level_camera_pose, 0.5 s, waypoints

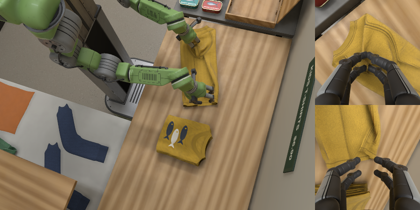R 17 1172 394, 36 93 -1, 93 -36 -1, 31, tips 19 -24 147, 18 23 147, -18 24 147, -18 -24 146. L -23 1214 713, 27 95 16, 50 0 -86, 0, tips 18 3 147, 18 -5 148, -18 -8 146, -18 8 145. Base. Camera 2052, -16 94 30, 99 17 0
R504793348536593499593464499031t500500500i500500500m500500500r500500500 L494803428527595516550500414000t500500500i500500500m500500500r500500500 B500500500

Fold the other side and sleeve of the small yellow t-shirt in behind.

R505795350521597488596477482029t500501500i500499500m500499500r500501500 Lt500470479i500545464m500540471r500461472
